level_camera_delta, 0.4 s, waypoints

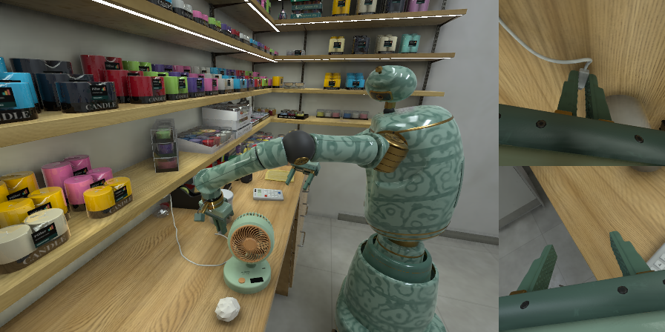R 199 408 919, -48 65 -60, -79 -1 62, 70. L -92 498 729, 15 97 20, -79 0 61, 11. Camera 526, 0 34 94, 100 -1 0

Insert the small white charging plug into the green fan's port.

R500500500 L500476498500501500489
